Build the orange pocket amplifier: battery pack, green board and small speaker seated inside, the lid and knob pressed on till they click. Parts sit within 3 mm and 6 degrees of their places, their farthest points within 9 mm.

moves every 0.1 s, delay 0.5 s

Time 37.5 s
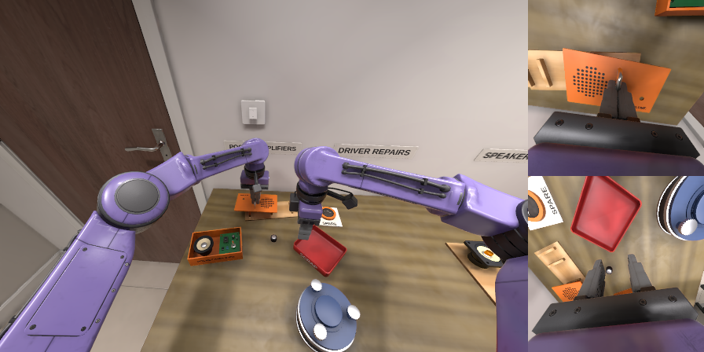C537 R528607325500600500487500401040e603558287 L493622370500600500400500509006e445555302

L483495476499550500500
L483496476500551500500e465505494
L484498477500551500500e467509495
L484499477500551500500e468511494
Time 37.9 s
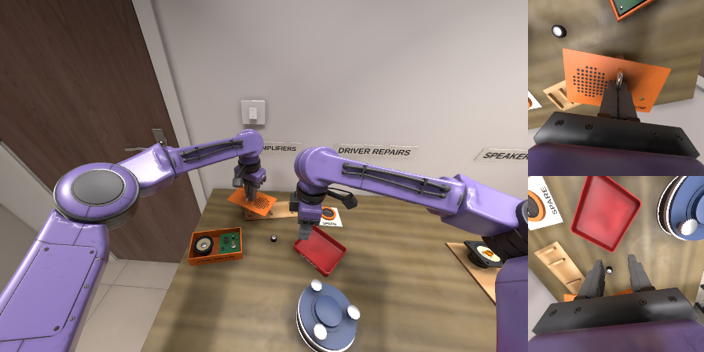C537 R528607325500600500487500401040e603558287 L489614364500600501417500556006e435549300

L483500477499550501500e471512494
L483500476499550501500e471513493
L483500476500550500500e472514493
L483501476500551500500e472514491
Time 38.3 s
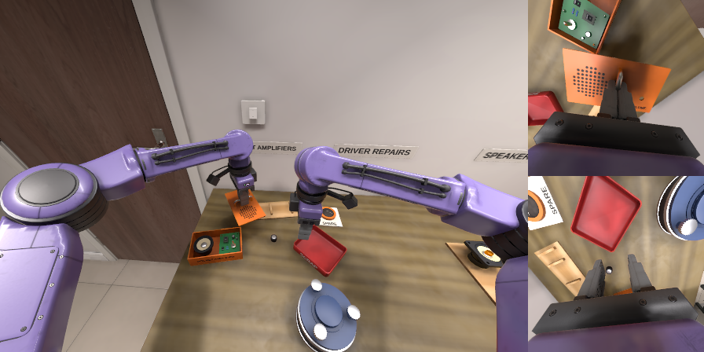C537 R529607325500600500487500401040e603558287 L483611356500600500465500594006e422549298

L483502475500551500500e473515490
L482503474500550500500e473517489
L481505473500549500500e474517488
L482507474499544500500e475517487
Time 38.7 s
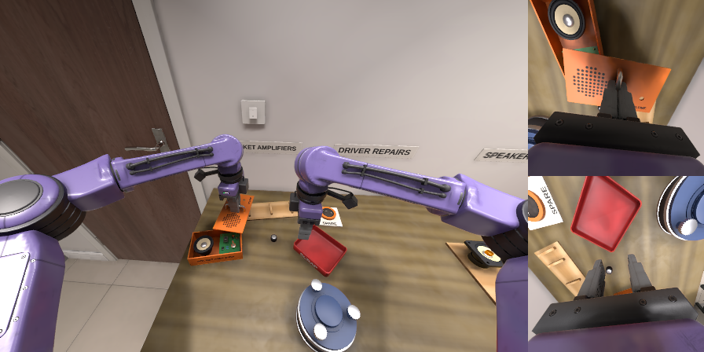C537 R529607325500600500487500401040e603557287 L477611348500600500526500597006e411553296

L483509476499538500500e479516488
L487512482499527501500
L492513488500517500500
L496510494500508500500
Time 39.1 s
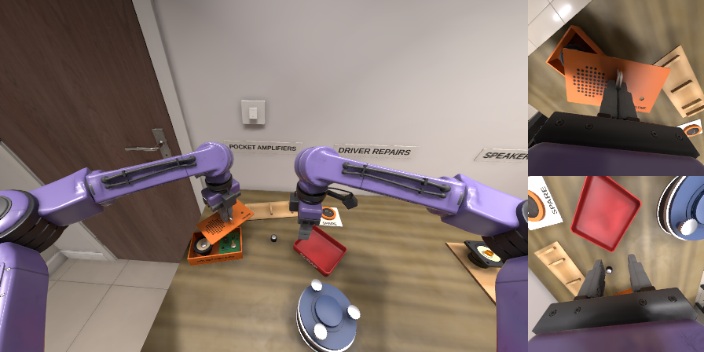C537 R529607325500600500487500401040e603558287 L471612339500600500577499564006e401558292

hold
hold
hold
L500500499
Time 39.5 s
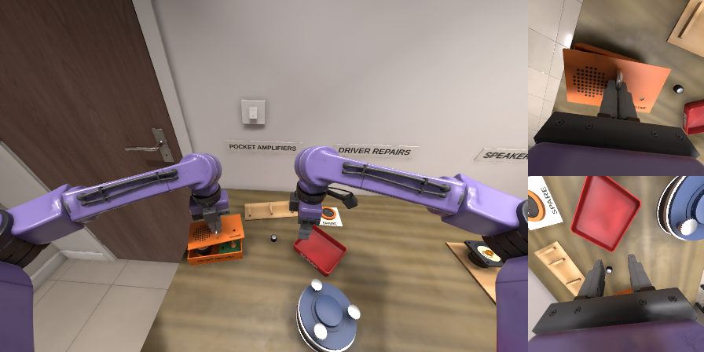C537 R529607325500600500487500401040e603557287 L465614331501600500598500520006e393564288

L500502499
L500504499
L500505499
L500506499
L500506500
L500506500
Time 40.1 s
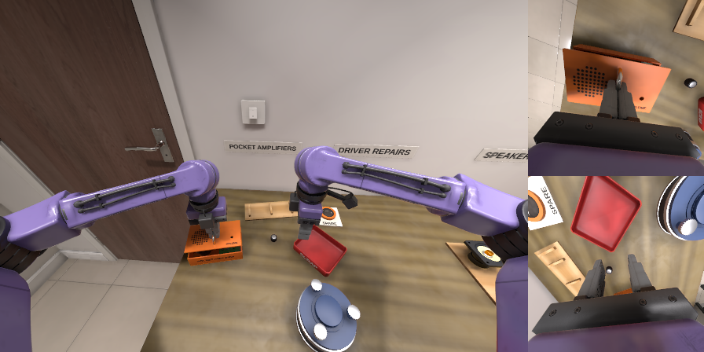C537 R529607325500600500487500401040e603557287 L464617329500600500599500513006e391566287

L500506500
L500506500
L500506500
L500505500
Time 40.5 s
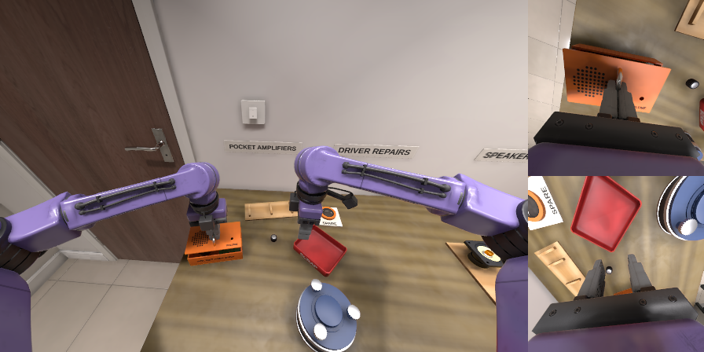C537 R529607325500600500487500401040e603557287 L464619329501600500599499514006e391567287

L500505500
L500505500
L500506500
L500506500
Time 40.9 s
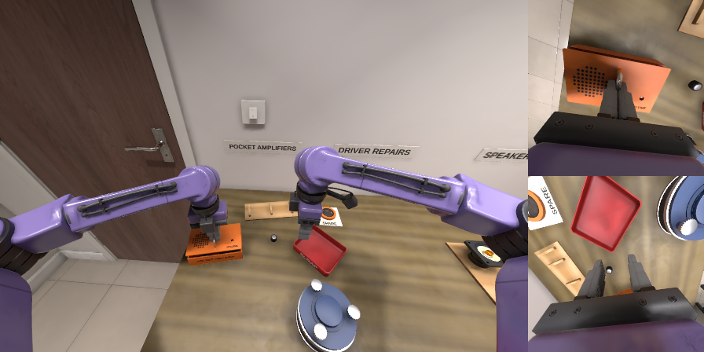C537 R529607325500600500487500401040e603557287 L464621329500600500599500514006e391568287

hold
hold
hold
L500502500
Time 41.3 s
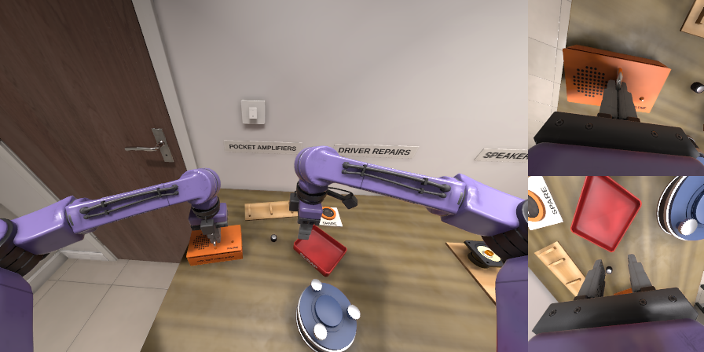C537 R529607325500600500487500401040e603557287 L464623329500600500599500514006e391568287

L500504500
L500506500
L500508500
L500510500
L500511500500500501500
hold
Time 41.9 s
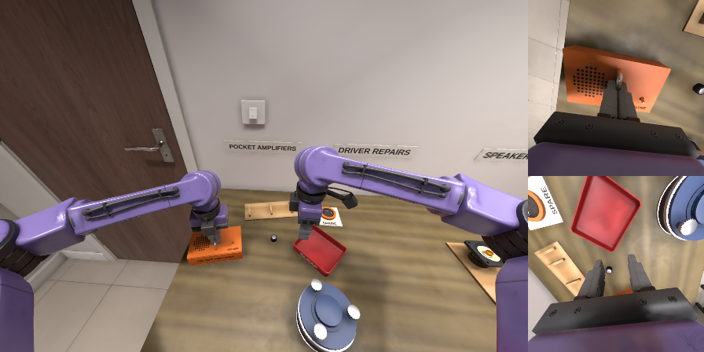C537 R529607325500600500487500401040e603557287 L464624329500600500599500514006e391569287

hold
L500514499
L500516499
L500518499
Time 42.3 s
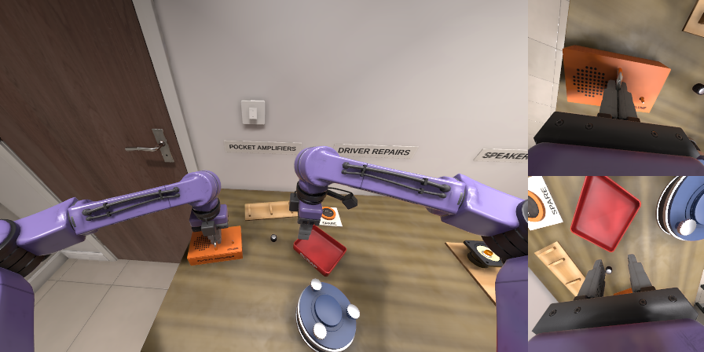C537 R528607325500600500487500401040e603558288 L464625329501600500599499514006e391569288

L500520499
hold
hold
L500518500
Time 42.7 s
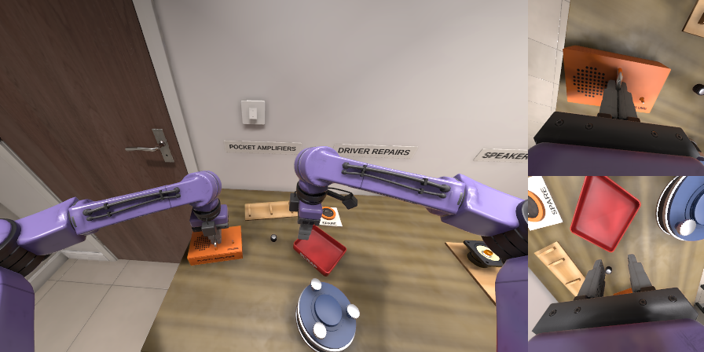C537 R528607325500600500487500401040e603558288 L464625330500600501599500514006e391569288

hold
hold
L500509500e498508500
L500502500e499504500
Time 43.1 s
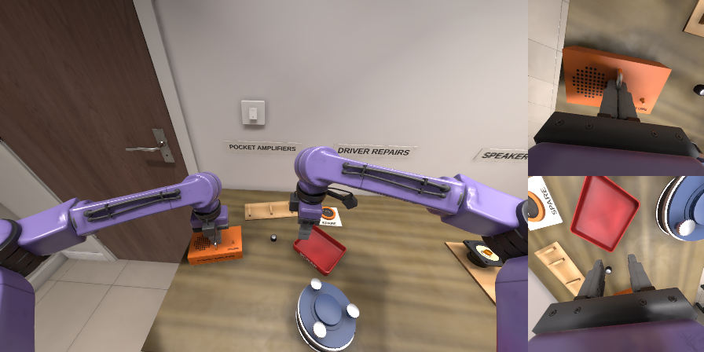C537 R528607326500600500487500401040e603558288 L464626330500600501599500514006e391569289

L500500500e498501499
L500500500499500500520
hold
hold
hold
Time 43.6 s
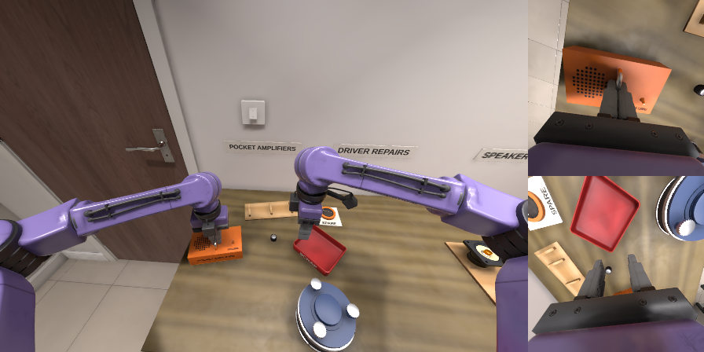C537 R528607325500600500487500401040e603558288 L464625330500600501599500514006e391570288

L500499500
R497503502 L500495499
R493505504 L500488499
R489509507 L500479500
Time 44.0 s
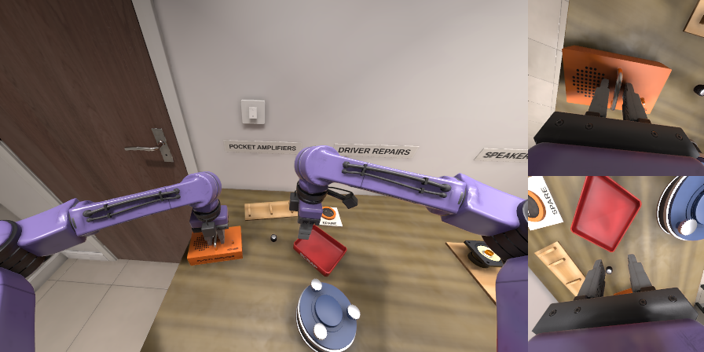C537 R529606325500600500487500401040e603557287 L464625329500600500599500514026e391570288

R485512509 L498472501
R481516511 L491466504
R478519513e479512516 L481464507
R475523515 L463469515e486495485
R473526517 L447478521e481502481
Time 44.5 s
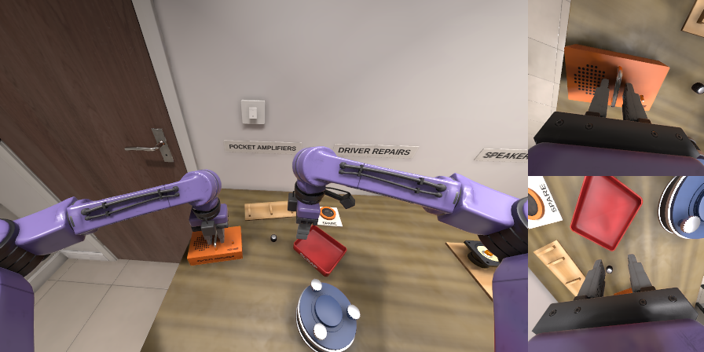C537 R527608326500600500487500401040e602558288 L464623329500600500599500514026e391569287

R475527516 L436489526e479508479
R478527514 L434495526e482509481
R484525510 L439499524
R489522507 L448500520
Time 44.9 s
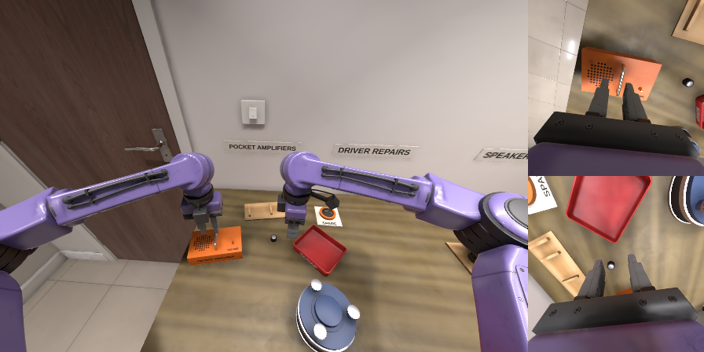C537 R520613330500600500487500401040e596560292 L460611330500600501599500514026e390564286

R494518504 L460500516
R496514502 L471501511
L484500506
R500504500500499500500
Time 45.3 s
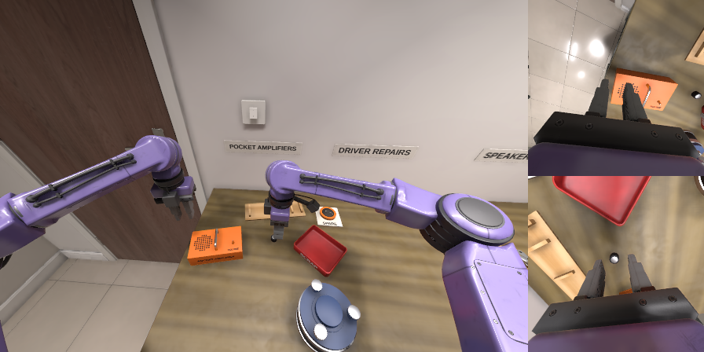C537 R512623336500600499487499401040e588565297 L439607339501600500599499514026e384565279

L499500501
hold
hold
R500504500
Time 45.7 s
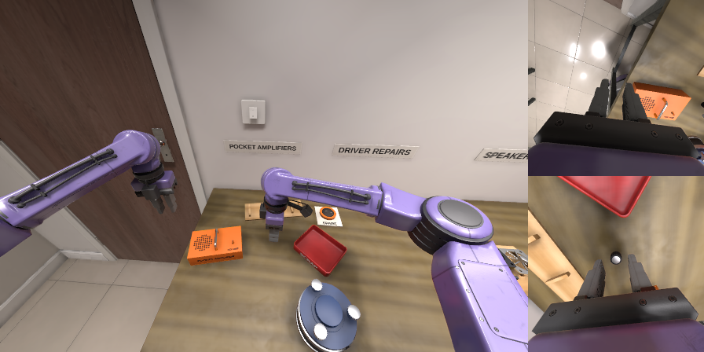C537 R510629337500600500487500401040e585569299 L425607345500600500599500514026e381567275

R500508500
R500513500
R500514500
R500513500
R500510500
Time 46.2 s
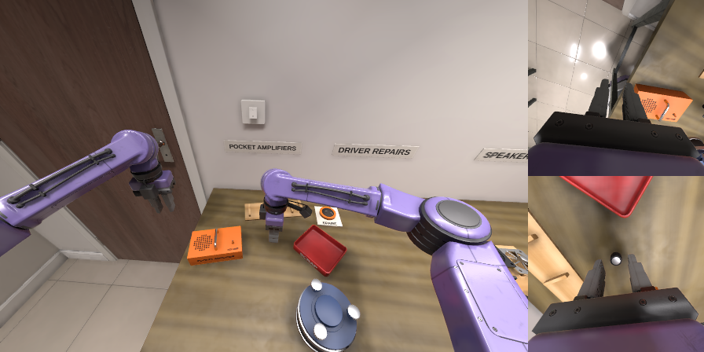C537 R510629337500600500488500401040e584569299 L424607345500600500599500514026e380567275

Re502508500
hold
hold
R500501500500500500460
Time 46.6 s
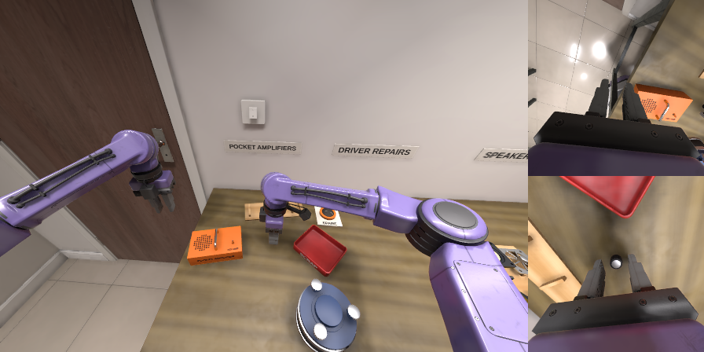C537 R510633337500600500488500401040e584571300 L424607345500600500599500514026e380567275

R500500500
hold
hold
hold
